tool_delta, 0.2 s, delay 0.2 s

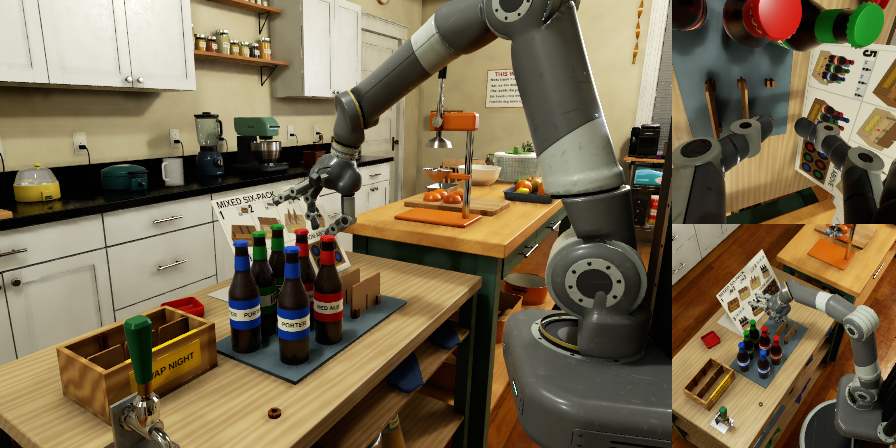R -30 250 1051, -26 94 24, -78 -35 53, 21, tips 0 -23 176, 30 125 157, 0 21 178, -30 125 157. Base. Camera 475, 0 23 97, 100 1 0

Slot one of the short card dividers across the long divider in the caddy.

R438461560525505500499t500501500i500499501m500500500r500499501 B500500500
